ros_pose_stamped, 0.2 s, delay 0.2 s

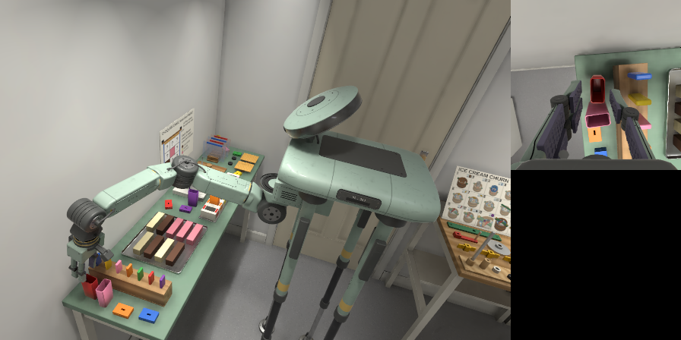R 705 438 138, 21 -1 -98, -7 -100 0, 38. Base. Camera 144 909 947, 16 -83 -53, -95 -27 14
pose: {position: {x: 0.7048, y: 0.4378, z: 0.1384}, orientation: {x: 0.994, y: -0.037, z: 0.105, w: 0.002}}
gripper: {position: 0.0382}
base: {forward: 0.0000, left: 0.0000, turn_left: 0.000}

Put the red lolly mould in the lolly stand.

pose: {position: {x: 0.7038, y: 0.4367, z: 0.0918}, orientation: {x: 0.994, y: -0.033, z: 0.106, w: 0.003}}
